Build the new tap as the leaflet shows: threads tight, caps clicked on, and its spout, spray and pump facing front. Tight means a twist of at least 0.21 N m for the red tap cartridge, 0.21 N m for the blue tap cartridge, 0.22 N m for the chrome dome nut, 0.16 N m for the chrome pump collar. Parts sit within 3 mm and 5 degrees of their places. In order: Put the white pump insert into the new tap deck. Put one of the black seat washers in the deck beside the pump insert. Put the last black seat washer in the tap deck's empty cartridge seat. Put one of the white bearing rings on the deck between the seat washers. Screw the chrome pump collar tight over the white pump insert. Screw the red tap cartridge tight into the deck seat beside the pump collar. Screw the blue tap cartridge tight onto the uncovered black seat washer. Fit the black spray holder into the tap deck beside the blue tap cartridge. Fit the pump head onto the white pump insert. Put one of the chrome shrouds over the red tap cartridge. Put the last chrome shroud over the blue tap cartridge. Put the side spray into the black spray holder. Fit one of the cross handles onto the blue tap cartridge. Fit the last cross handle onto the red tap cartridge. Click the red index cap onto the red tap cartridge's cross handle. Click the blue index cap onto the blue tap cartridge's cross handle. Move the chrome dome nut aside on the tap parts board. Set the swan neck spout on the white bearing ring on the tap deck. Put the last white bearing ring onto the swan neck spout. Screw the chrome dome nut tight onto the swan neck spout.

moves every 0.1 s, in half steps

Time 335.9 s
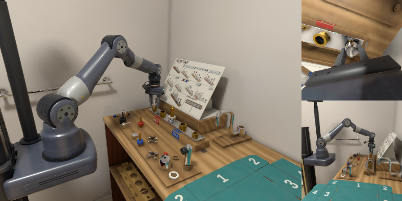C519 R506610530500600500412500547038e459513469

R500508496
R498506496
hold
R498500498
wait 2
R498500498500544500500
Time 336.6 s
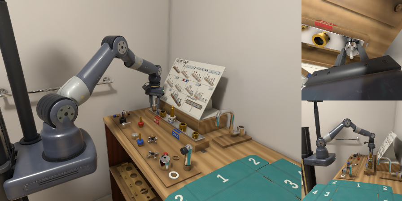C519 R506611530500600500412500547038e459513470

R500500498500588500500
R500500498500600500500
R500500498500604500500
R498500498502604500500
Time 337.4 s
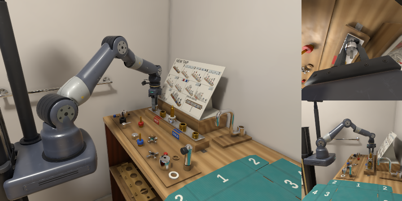C519 R506611530500600500540500592038e459513470

R498500498502604500500
R498500498502604500500
R498500498502604500500
R498500498502604500500
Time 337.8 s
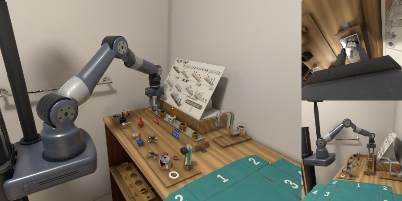C519 R506611530500600500593500536038e459513470

R498500498500602500500
R498500498500602500500
R498500498502598500500
R498500498500560500500
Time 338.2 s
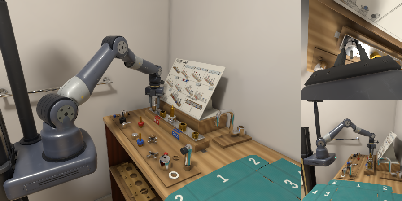C519 R505611530500600500592500461038e459513470

R500500498500520500500
hold
hold
R498500498500500500511
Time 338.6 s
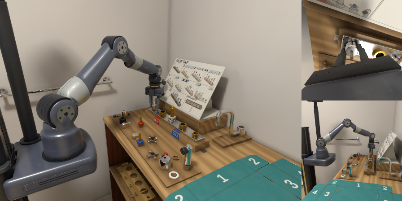C519 R505611530500600500588500453038e459513470

hold
hold
hold
R502498498500472498500
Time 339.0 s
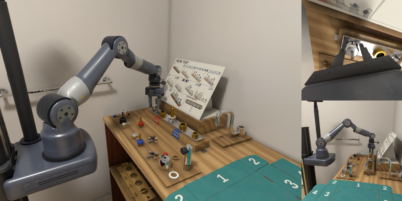C519 R505612530500600500588500453049e459513470

R502498498500426500500
R500498498500394500500
R500498498502386500500
R500498498502384500500
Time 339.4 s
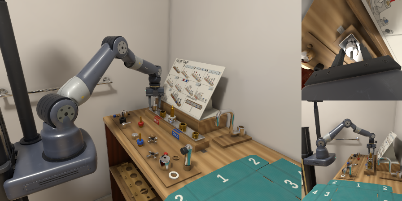C519 R506612530500600500600500510049e459513470

R500498498500382500500
R500498498500382500500
R500498498500384500500
R500498496500386500500
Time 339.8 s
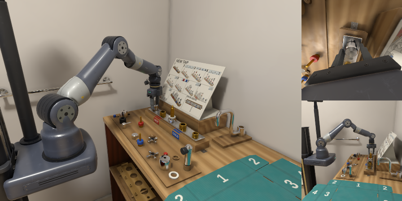C519 R506612530500600500546500589049e459514470

R500498496500384500500
R500496496500382500500
R498496498500382500500
R498498498500382500500
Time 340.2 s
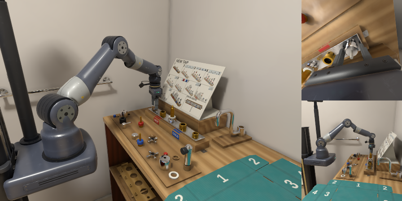C519 R506611530500600500460500592049e459513470

R500498498500384500500
R500498496500386500500
R500498496500384500500
R500498498500386500500
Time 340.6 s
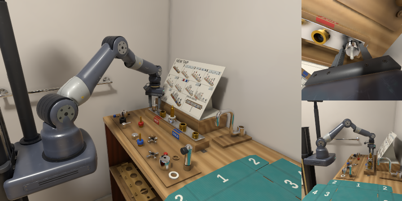C519 R506611530500600500404500527049e459513470

R498498498500386500500
R498498498500384500500
R500498498500382500500
R500498496500384500500
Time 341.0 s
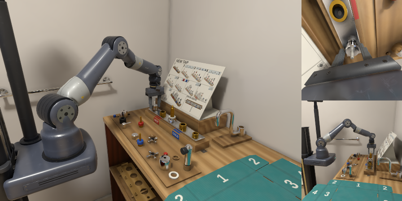C519 R506611530500600500418500442049e460514470

R500498496500384500500
R500498498502384500500
R498498498502384500500
R498498498500384500500
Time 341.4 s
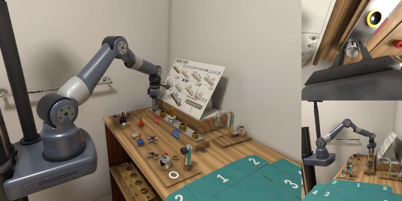C519 R506612530500600500493500400049e459514470

R500498498500384500500
R500498496500410500500
R500498496500458500500
hold
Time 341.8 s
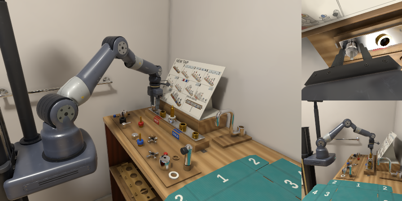C519 R506612530500600500553500415049e460514470

hold
hold
R498498498502500500460
R498498498502500500460
R500496496500502500460
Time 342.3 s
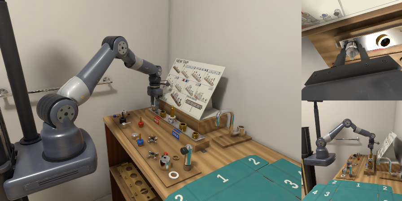C519 R506612530500600500553500415038e460514470

R500498498500502500490
R500498498500526500490
R500498498500572500490
R500498498500604500500
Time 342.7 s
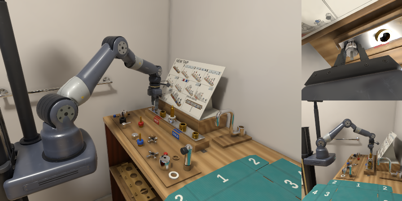C519 R506612530500600500539500408038e460514470

R500498498500616500500
R500498498500618500500
R500498498500618500500
R500498498500618500500
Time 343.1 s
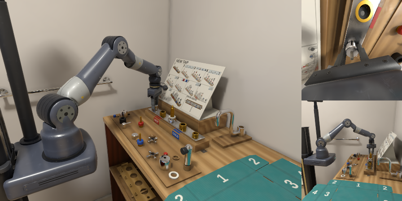C519 R506612530500600500445500417038e460513470

R500498500500614500500
R500498500500616500500
R500498500500618500500
R500498500500616500500
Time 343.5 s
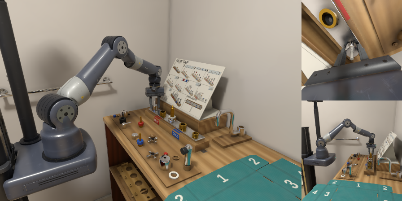C519 R506612530500600500401500489038e459513470

R500498500500618500500
R500498500500618500500
R502498500500616500500
R502498500500616500500
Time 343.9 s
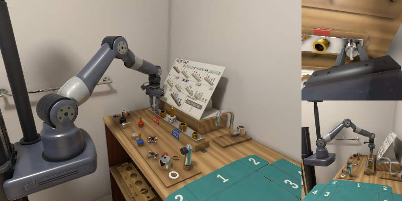C519 R505612530500600500429500570038e459514470

R502498500502616500500
R502498500502616500500
R502498500500618500500
R502498500500616498500
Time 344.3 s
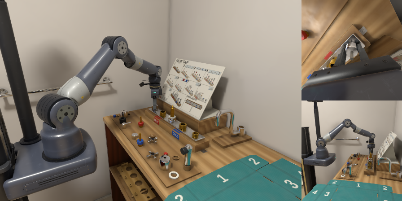C519 R505612530500600500510500600038e459514470

R502498498500616498500
R502498498500616498500
R502498498500618500500
R502498498500618500500
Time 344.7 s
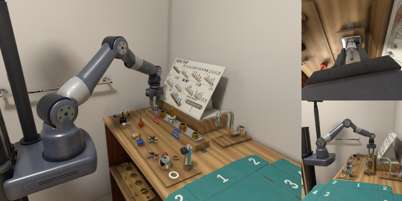C519 R505612530500600500577500564038e460514470

R502498498500616498500
R502498498500616498500
R502498498500616500500
R502498498500590500500
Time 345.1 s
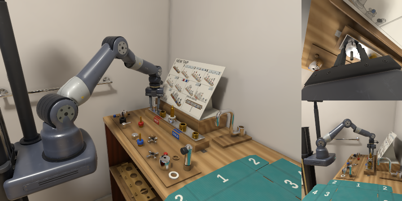C519 R506612530500600500595500470038e460514470

R500496498500542500500
R500496498500510500500
hold
hold
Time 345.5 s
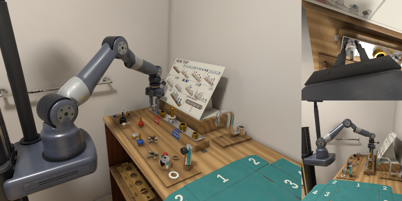C519 R506612530500600500588500453038e460514470

R500496498500500500511
hold
R500498496
hold
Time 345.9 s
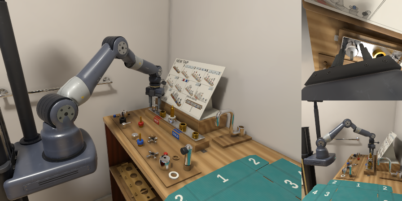C519 R506612530500600500588500453049e460514470

R498500496500474500500
R498498496500426500500
R500498498500394500500
R500498498500386500500
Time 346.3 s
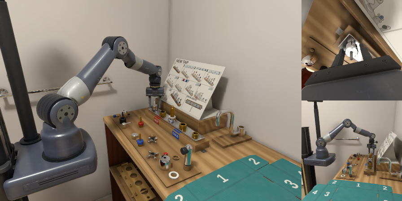C519 R506612530500600500600500509049e460514470

R498498498500384500500
R498498496502384500500
R500498496502384500500
R500498498500384500500
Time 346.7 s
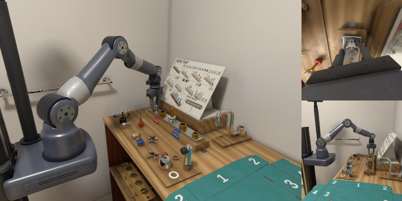C519 R506612530500600500555500583049e459514470

R500498498500384500500
R500498498500384500500
R500498496500382500500
R498498496500386500500
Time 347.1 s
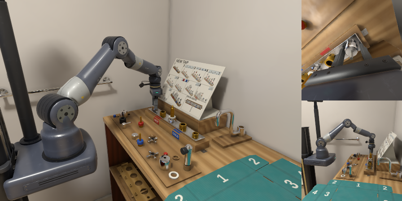C519 R506612530500600500471500596049e460514470

R498498498500384500500
R500498498500382500500
R500498498500384500500
R500498496500384500500
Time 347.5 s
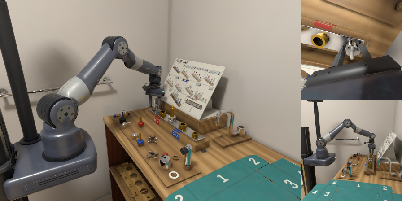C519 R506612530500600500408500539049e460514470

R498498496500384500500
R498498498500382500500
R500498498500386500500
R500498498500384500500
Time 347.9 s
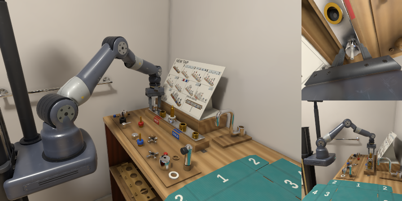C519 R506612530500600500412500453049e460514470

R500496496500382500500
R498498496500384500500
R500498498502382500500
R500498498502382500500
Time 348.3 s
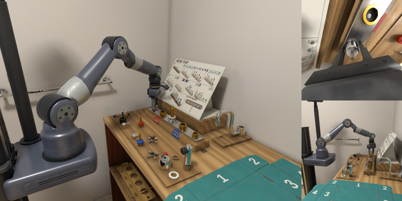C519 R506612530500600500471500404049e460514470

R500498496500384500500
R498498498500386500500
R498498498500410500500
R500498498500456500500
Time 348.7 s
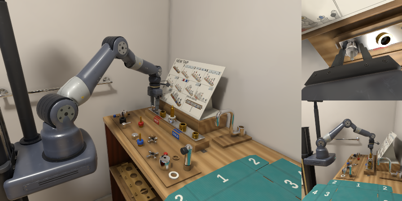C519 R506612530500600500548500412049e460514470

hold
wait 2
R498498496500500500460
R498498496500500500460
R500496498502500500460
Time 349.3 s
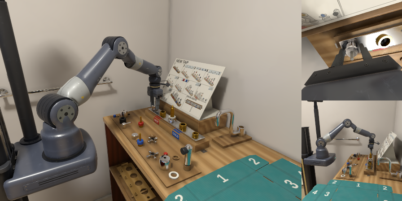C519 R506612530500600500553500415049e460514470

hold
hold
hold
R498498496500500500460
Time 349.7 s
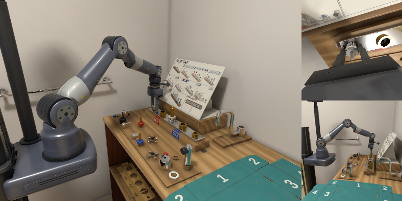C519 R506612530500600501553501415038e460514470

R498498498500500500462
hold
hold
R498498496500526500500
R498498496500574500500
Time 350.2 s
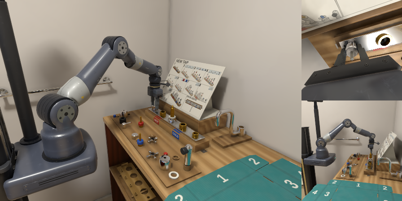C519 R506612530500600501546501411038e460514470

R498498498500606500500
R498498498500614500500
R498498498500618500500
R498498498500616500500
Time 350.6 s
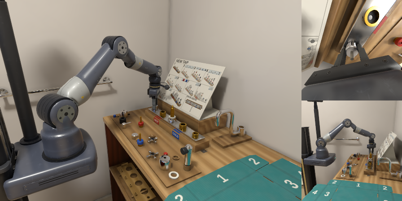C519 R506612530500600500465501406038e459513470

R498498500500618500500
R498498500500620500500
R498498500500618500500
R500498500500616500500
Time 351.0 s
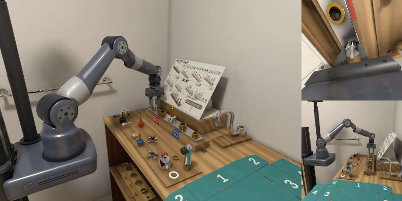C519 R506612529500600500405500468038e459513470

R500498502500618500500
R500498502500618500500
R500498502502616500500
R502498502502616500500
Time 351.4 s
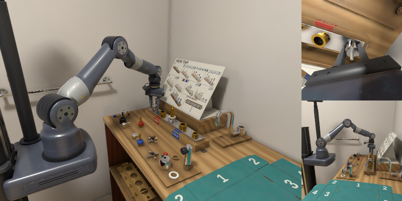C519 R505612529500600499415500553038e459514470

R502498502502616500500
R502498500502618498500
R502498500502618498500
R504498500502618498500
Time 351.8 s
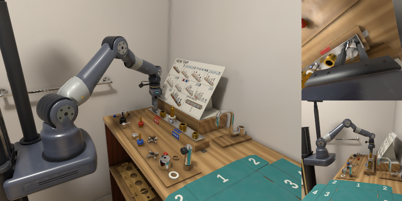C519 R505612530500600500487500599038e459514470

R504498500500618498500
R504498498500618498500
R504498498500616498500
R504498498500618498500
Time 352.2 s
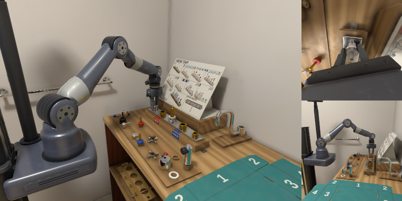C519 R505612530500600500561500579038e460514470

R502498498500616498500
R502498496500616498500
R502498496500616498500
R502498496500616500500
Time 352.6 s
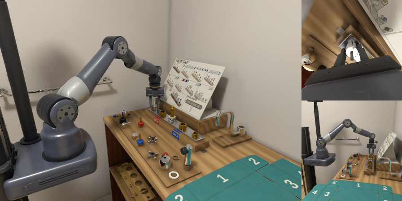C519 R506612530500600501600500492038e460514470

R502498496500590500500
R500498496500542500500
hold
hold
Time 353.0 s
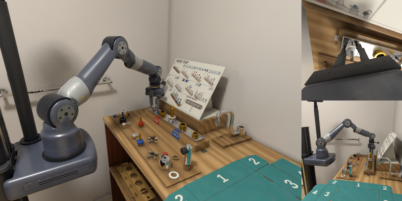C519 R506612530500600501588500453038e460514470

R500498496500500500511
hold
hold
hold
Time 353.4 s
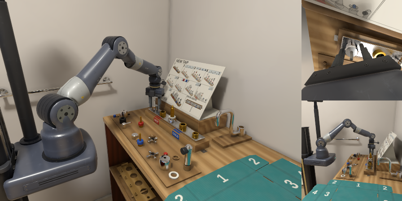C519 R506612530500600501588500453049e460514470

R500498498500492500500
R500498498500452500500
R498498498500408500500
R498498498500386500500
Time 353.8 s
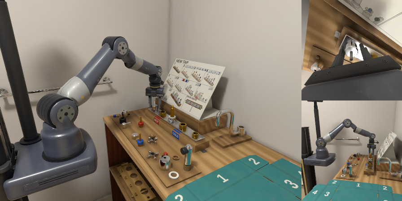C519 R506612530500600500599500487049e460514470

R500498498500382500500
R500498496500384500500
R498498496500384500500
R498498498502384500500
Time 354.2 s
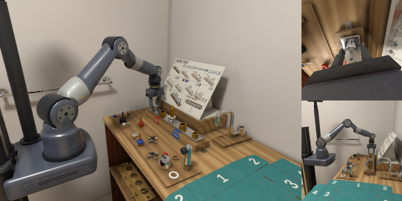C519 R506612530500600500572500569049e460514470

R500498498502384500500
R500498496500384500500
R500498498500384500500
R500498498500384500500
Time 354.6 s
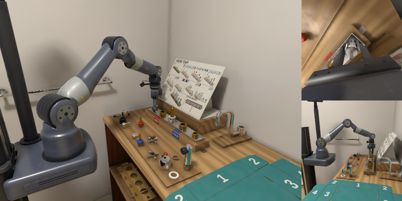C519 R506612530500600500493500600049e460514470

R500498496500384500500
R498498496500382500500
R498498498500382500500
R500498498500382500500
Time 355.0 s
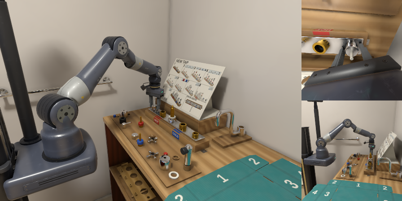C519 R506612530500600500418500557049e460514470

R500498498500384500500
R500498498500384500500
R498498498500382500500
R498498496500384500500
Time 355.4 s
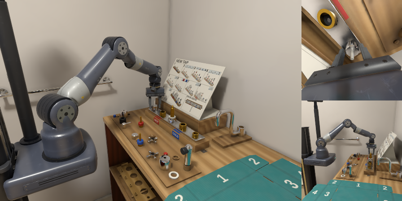C519 R506612530500600500404500472049e460514470

R500496496502384500500
R500496498502384500500
R500498498500386500500
R500498498500386500500
